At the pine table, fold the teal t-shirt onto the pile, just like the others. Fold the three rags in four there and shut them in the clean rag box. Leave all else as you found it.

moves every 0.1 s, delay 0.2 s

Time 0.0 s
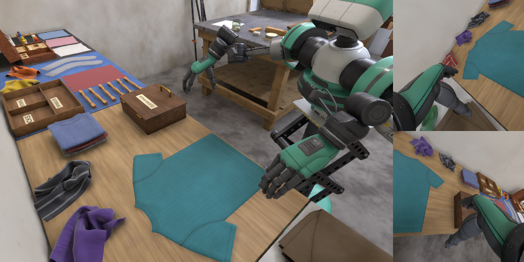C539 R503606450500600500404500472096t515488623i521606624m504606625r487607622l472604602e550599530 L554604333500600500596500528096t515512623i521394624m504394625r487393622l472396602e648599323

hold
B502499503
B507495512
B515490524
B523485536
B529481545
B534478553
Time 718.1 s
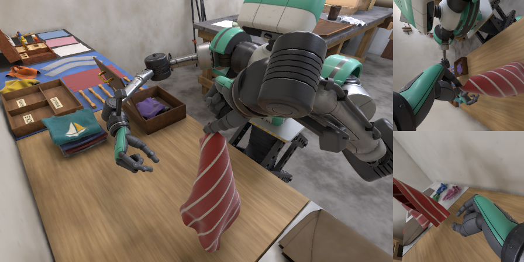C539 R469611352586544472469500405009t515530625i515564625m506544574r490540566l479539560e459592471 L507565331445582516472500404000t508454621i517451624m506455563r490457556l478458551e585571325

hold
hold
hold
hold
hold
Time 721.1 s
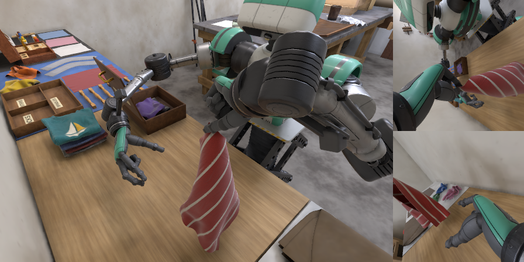C539 R470611352586544472469500405096t515488623i523602626m506606626r490540566l479539560e459592471 L507565331445582516472500404000t508454621i517451624m506455563r490457556l478458551e585571325

hold
hold
hold
hold
hold
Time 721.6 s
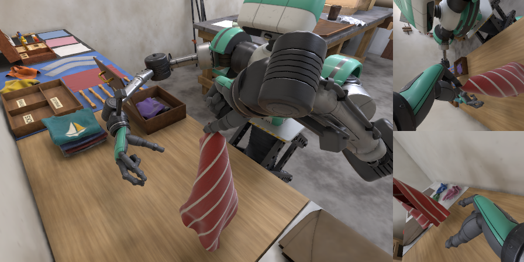C539 R470611352586544472469500405096t515488623i523602626m506606626r490540566l479539560e459592471 L507565331445582516472500404000t508454621i517451624m506455563r490457556l478458551e585571325

hold
hold
hold
hold
hold
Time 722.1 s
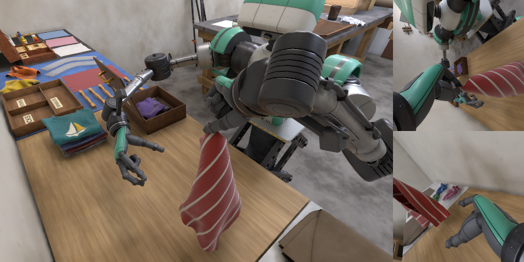C539 R470611352586544472469500405096t515488623i523602626m506606626r490540566l479539560e459592471 L507565331445582516472500404000t508454621i517451624m506455563r490457556l478458551e585571325

hold
hold
hold
hold
hold
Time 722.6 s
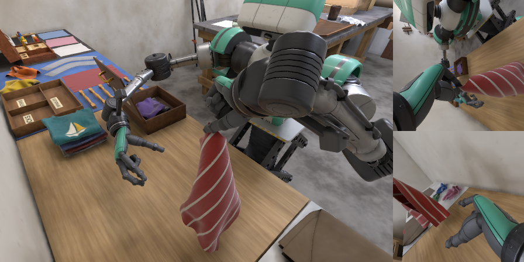C539 R470611352586544472469500405096t515488623i523602626m506606626r490540566l479539560e459592471 L507565331445582516472500404000t508454621i517451624m506455563r490457556l478458551e585571325

hold
hold
hold
hold
hold
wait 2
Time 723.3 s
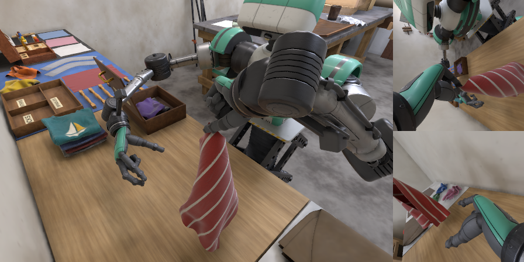C539 R470611352586544472469500405096t515488623i523602626m506606626r490540566l479539560e459592471 L507565331445582516472500404000t508454621i517451624m506455563r490457556l478458551e585571325

hold
hold
hold
hold
hold
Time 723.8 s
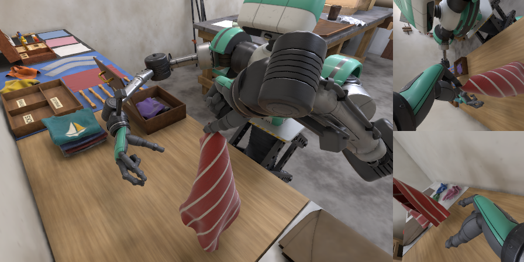C539 R470611352586544472469500405096t515488623i523602626m506606626r490540566l479539560e459592471 L507565331445582516472500404000t508454621i517451624m506455563r490457556l478458551e585571325

hold
hold
hold
hold
hold
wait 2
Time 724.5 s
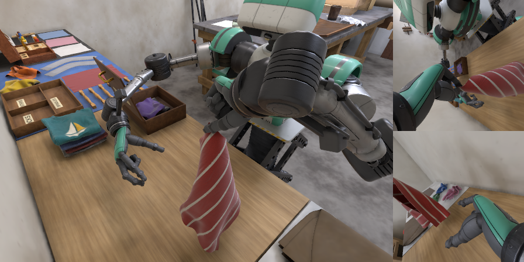C539 R470611352586544472469500405096t515488623i523602626m506606626r490540566l479539560e459592471 L507565331445582516472500404000t508454621i518451624m506455563r490457556l478458551e585571325

hold
hold
hold
hold
hold
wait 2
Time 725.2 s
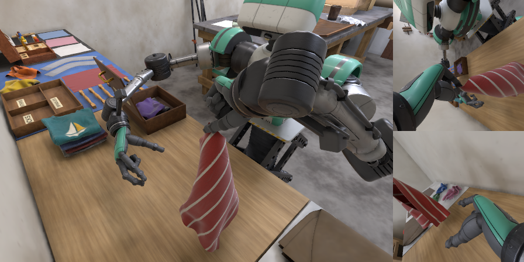C539 R470611352586544472469500405096t515488623i523602625m506606626r490540566l479539560e459592471 L507565331445582516472500404000t508454621i518451624m506455563r490457556l478458551e585571325

hold
hold
hold
hold
hold
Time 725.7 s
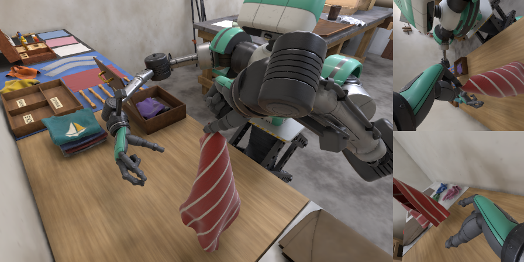C539 R470611352586544472469500405096t515488623i523602625m506606626r490540566l479539560e459592471 L507565331445582516472500404000t508454621i518451624m506455563r490457556l478458551e585571325

hold
R503499502501502502500t500506502i501500500m500499500 L500500501500498500500
R505499504502505503500t500508502i500497500m500495500 L500500502500495500500t509489496i502512494e508500498
R507498506503508505500i500498500 L500499503500492500500t509490497i502511495e512500497
R509496508504510506500t500506500i500500499m500494499 L500499503500490501500t509491497i502510495
R510497509505511506500t500504500 L500500503500489501500i501509496
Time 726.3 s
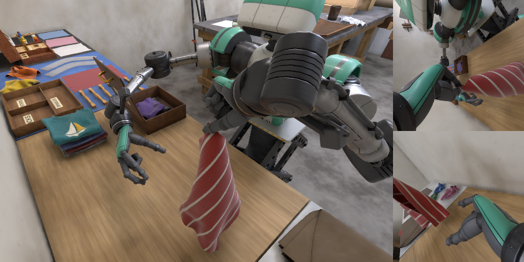C539 R471611353583547469464501407091t515494624i523598627m506603626r490540566l479539560e458590473 L507565331445582513477500403000t508454621i518451624m506455563r490457556l478458551e586571325

R510496508505511507500t500503500i501501498m500495500 L500499503500489500500t508492497
R509497507506511507500t500504500i501504499m501494501 L499499503500489500500
R508497506505511506500t500504500i500508498 L499499503500489500500t508493498i500508497
R508497506505511506500t500504500m500495500e503465506 L499500504501489500500
R507497506505511507500t500504500m500495500e505461502 L499500504501489501500
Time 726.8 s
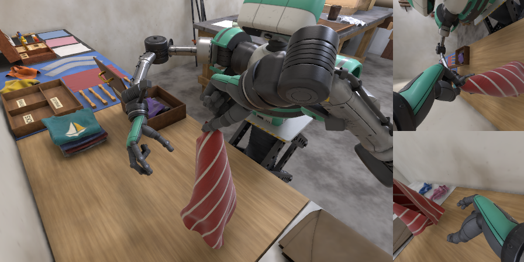C539 R474610356570558459448503415081t515500625i524597626m506595625r490540566l479539560e457578483 L506564332443582503495500400000t508454621i518451624m506455563r490457556l478458551e592572323

R506497505505511507500t500504500m500495500 L499499503500489501500
R506497504505511506500t500504500m500495500 L499499503500488500500
R505498503505511506500t500504500m500495500 L498501503500488500500
R503497501505512507500m500495500 L498500503500489500500
R502497501503511505500t500503500m500495500 L498499503500489500500
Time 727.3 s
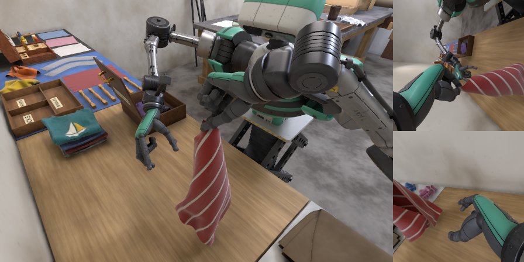C539 R478609359552570452431502428073t515507625i523604625m506587626r490540566l479539560e460562485 L506564333444582490518500402000t507455622i517451624m506455563r490457556l478458551e598573323

R502497501500510503500t500503500m500495500 L498499504500488501500
R502498500497510500500t500503500m500495500 L498499504500487501500
R501499500494510498500t500505500m500494500 L499500504500487500500
R501500499493509497500t500503500 L498500503500487500500
R503500499493508496500t500505500m500495500 L497500504500487500500
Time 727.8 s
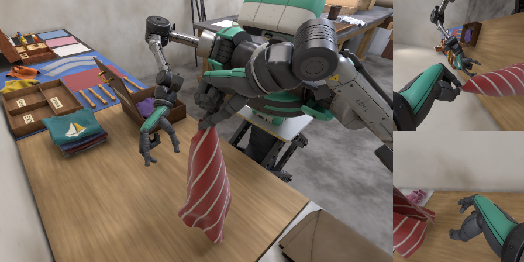C539 R479608359538573443418499443065t515511625i523604625m506579626r490540566l479539560e460560483 L505564334447582477540500408000t507455622i517451624m506455563r490457556l478458551e602573323

R504500498493508496500i500499501m500499500 L498499504500486500500
R504500498493509497500i500496501m500497499r500500499 L499499503500486500500e505492501
R504500497492509497500t500499500i500498501m500497500r500501500 L498499503500487501500
R504499496492509497500t500504500i500495500m500495500 L498500504500487501500
R504500496493509497500t500510500i501494499m500495500r500500501 L497501504500487500500
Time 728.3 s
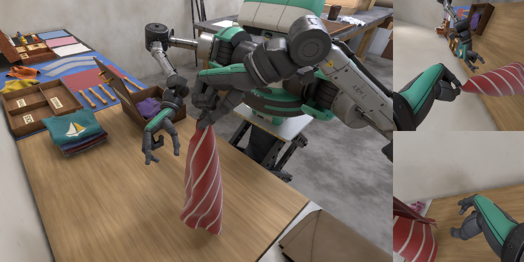C539 R480608358534563430411498455056t515517625i523601626m506574625r490540566l479539560e458567483 L504564335454582466559500419000t507455622i517451624m506455563r490457556l478458551e605571323

R504500496493508497500m500495500 L497500503500487500500
R504500496494506497500t500505500i500497498 L498499503500489500500
R503500497496505498500t500503500i500494499m500498500 L499499502500492500500
R502500499498503499500t500503500i500490500
Ri500489500
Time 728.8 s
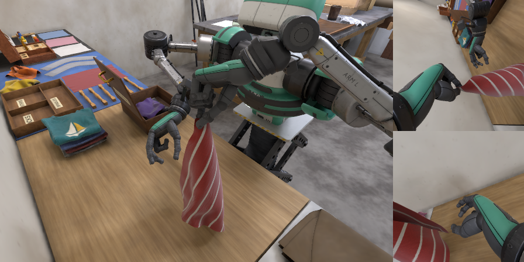C539 R482607355527552418405499469038t515525625i524592626m506566625r490540566l479539560e458573479 L502564336463582457576501435000t507455622i517451624m506455563r490457556l478458551e605568323

R500500500i500489500 L500500500
Ri500488500
Ri500488500
Rt500503499i500500499m500499499r500500499
Rt500507498i500500499m500497499r500500498l500500499
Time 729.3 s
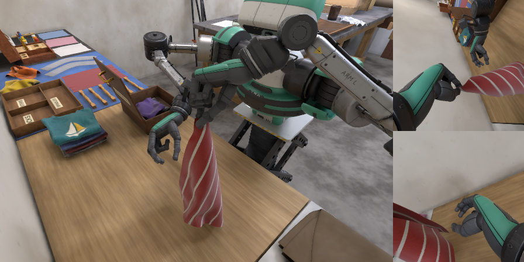C539 R482607355525550417404500471026t515528625i524573626m506566625r490540566l479539560e458573478 L502564337464582455578501438000t507455622i517451624m506455563r490457556l478458551e605568323

Rt500499500i500495500m500501500r499500500l501500500
Rm500501501r500500501
Rr500500501l500500501
hold
hold
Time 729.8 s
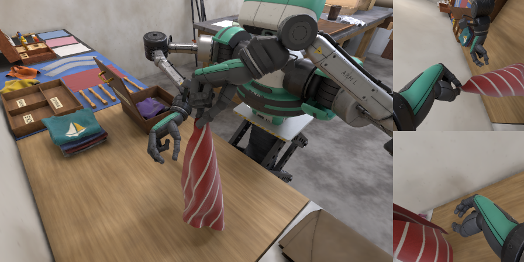C539 R482607355525550417404500471021t515529624i524566626m506565625r490540566l479539559e458573478 L502564337464582456578501438000t507455622i517451624m506455563r490457556l478458551e605568323

hold
hold
hold
hold
hold
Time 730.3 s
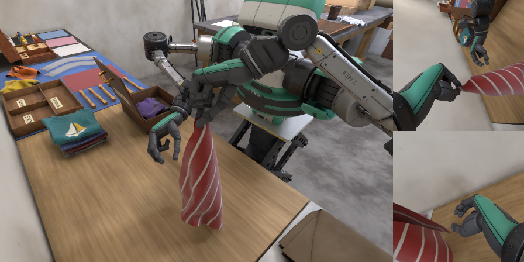C539 R482607355525550417404500471022t515528624i524565625m506565626r490540566l478539560e458573478 L502564337464582456578501438000t507455622i517451624m506455563r490457556l478458551e605568323

hold
hold
hold
hold
hold
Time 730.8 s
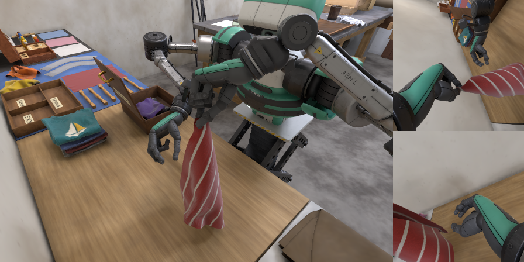C539 R482607355525550417404500471022t515528624i524565625m506565626r490540566l478539560e458573478 L502564337464582456578501438000t507455622i517451624m506455563r490457556l478458551e605568323

R502502498499500500500t500498500i500502500m500502500e499507498
R505506496t500499500i500501500m500500499e499513495 Le501498499
R507510493498499499500t500501500e499518493
R508510490497499499500t500501500e500522491
R509513490497499499500t501506499i500497500m500498500r500500499l501500499e501526490
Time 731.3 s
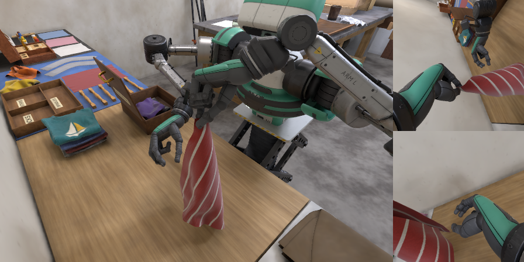C539 R484609354525549416404500471024t515527624i524566625m506566625r490540566l478539560e457576477 L502564337464582456578501438000t507455622i517451624m506455563r490457556l478458551e605568323

R509512490t500502500m500499501r500501500l501500500e502526490 L500499501
R507510492498500500500t500504499i500498499m500499500r500500499e503522492
R506507494498500500500t501510497i499495498m500495498r500500498l500501498e502515495
Rt500499500i500500501m500499500r500500501l499500500e501508498
Ri500501501r500500501l500500501
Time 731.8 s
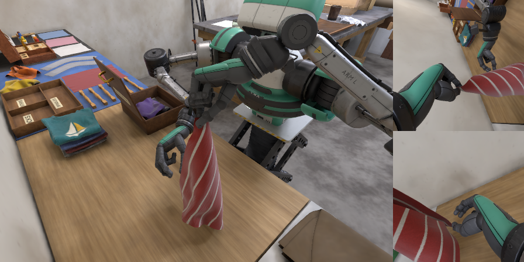C539 R488615349527545415405500470016t515532624i524563625m506564625r490540566l479539560e458588473 L502564337464582456578501438000t507455622i517451624m506455563r490457556l478458551e605567323

R500500500t499494502
hold
hold
R500499500
hold
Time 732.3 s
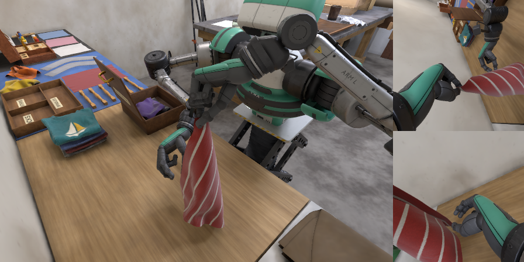C539 R488616348527544415405500470018t515530624i523563625m506563625r490540566l479539560e458590472 L502564337464582456578501438000t507455622i517451624m506455563r490457556l478458551e605567323

hold
hold
hold
hold
hold
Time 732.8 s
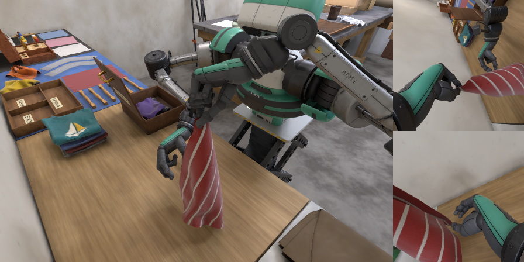C539 R488615348527544415405500470018t515530625i523563625m506563625r490540566l479539560e458590472 L502564337464582456578501438000t507455622i517451624m506455563r490457556l478458551e605567323

hold
hold
hold
hold
hold
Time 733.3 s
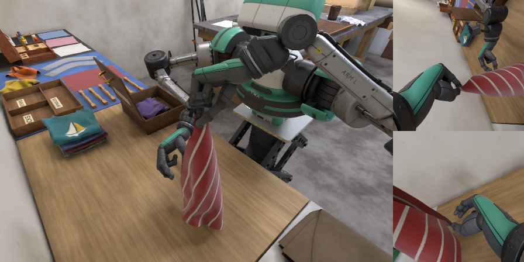C539 R488615348527544415405500470018t515530625i523563625m506563625r490540566l479539560e458590472 L502564337464582456578501438000t507455622i517451624m506455563r490457556l478458551e605567323

R500501498
R500502495e502508496
R500504492e503511494
R500506490e503511492
R501506489
R502506489
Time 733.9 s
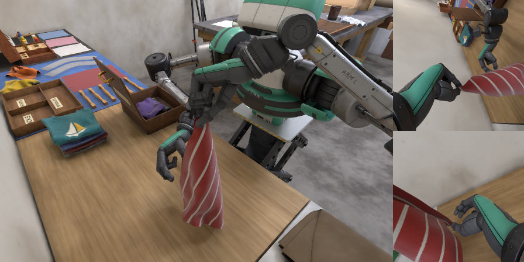C539 R488616346527544415405500470018t515530625i523563625m506563625r490540566l479539560e459593470 L502564337464582456578501438000t507455622i517451624m506455563r490457556l478458551e605567323

R502505489
R503505489e504510490
R503505489e505513491
R503505489e505512491
R503504491
